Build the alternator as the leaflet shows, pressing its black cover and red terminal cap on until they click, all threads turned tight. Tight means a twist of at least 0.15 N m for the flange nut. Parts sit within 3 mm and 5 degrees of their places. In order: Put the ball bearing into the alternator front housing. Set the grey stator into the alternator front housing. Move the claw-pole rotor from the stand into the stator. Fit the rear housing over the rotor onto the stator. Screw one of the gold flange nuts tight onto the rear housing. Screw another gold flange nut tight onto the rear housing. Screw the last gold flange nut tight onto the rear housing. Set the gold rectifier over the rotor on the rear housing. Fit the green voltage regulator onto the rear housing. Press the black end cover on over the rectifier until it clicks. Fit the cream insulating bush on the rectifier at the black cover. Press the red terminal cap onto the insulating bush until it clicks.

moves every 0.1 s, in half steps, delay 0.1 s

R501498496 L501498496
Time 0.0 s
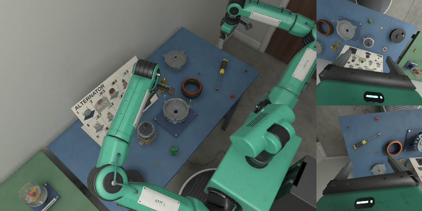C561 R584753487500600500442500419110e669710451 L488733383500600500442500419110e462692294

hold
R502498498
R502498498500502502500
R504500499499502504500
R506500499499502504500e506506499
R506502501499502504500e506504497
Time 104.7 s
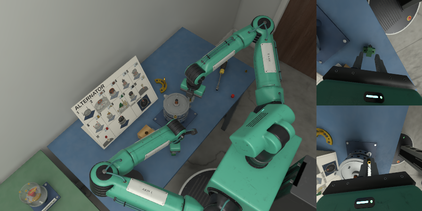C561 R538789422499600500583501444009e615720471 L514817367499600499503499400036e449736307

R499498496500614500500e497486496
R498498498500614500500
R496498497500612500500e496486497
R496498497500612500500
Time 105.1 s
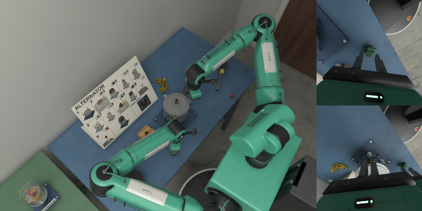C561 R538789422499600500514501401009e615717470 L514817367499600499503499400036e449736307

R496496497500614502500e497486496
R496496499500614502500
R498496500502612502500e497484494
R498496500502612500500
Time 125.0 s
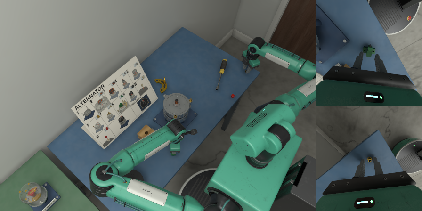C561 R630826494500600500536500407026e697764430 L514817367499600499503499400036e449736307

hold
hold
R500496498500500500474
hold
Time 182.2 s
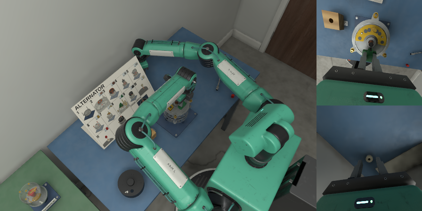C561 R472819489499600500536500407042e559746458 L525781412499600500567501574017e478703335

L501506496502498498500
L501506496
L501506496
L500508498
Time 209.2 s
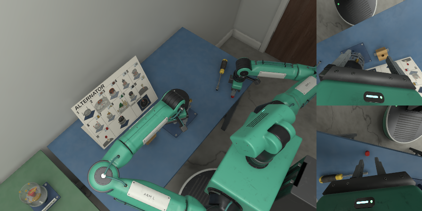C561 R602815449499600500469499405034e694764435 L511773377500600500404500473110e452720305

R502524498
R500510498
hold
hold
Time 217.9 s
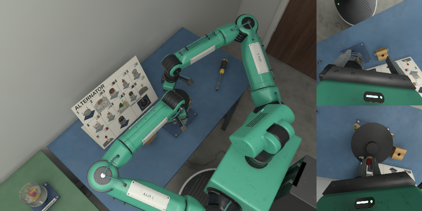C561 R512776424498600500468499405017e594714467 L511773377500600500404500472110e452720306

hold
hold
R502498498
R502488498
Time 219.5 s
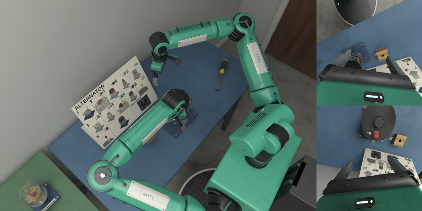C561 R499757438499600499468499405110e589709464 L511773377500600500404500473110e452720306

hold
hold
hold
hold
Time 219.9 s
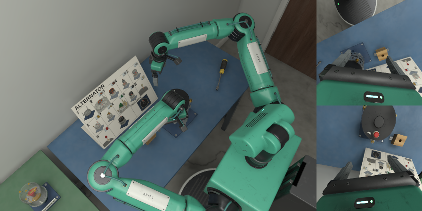C561 R499757438499600500468500405110e588709463 L511773377500600500404500473110e452720306

hold
hold
hold
hold
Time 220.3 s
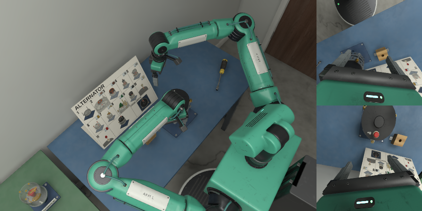C561 R499757438499600500468500405110e588709463 L511773377500600500404500473110e452720306

done
